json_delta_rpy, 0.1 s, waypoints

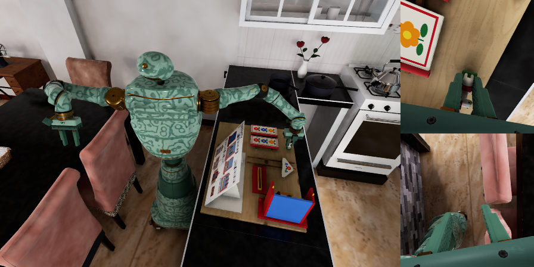R 310 -381 365, 33 0 -94, 0 -100 0, 46. L -41 763 56, 1 0 -100, 0 100 0, 16. Base. Camera 980 252 1071, -73 -5 -68, -6 100 -1

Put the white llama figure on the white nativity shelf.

{"right": {"position": {"x": 0.6, "y": -0.1, "z": 0.7}, "rotation": {"roll": -0.2, "pitch": 0.2, "yaw": 0.1}}, "left": {"position": {"x": 0.3, "y": -0.3, "z": 9.2}, "rotation": {"roll": 0.4, "pitch": -0.3, "yaw": 0.0}, "grip": 0.07}}
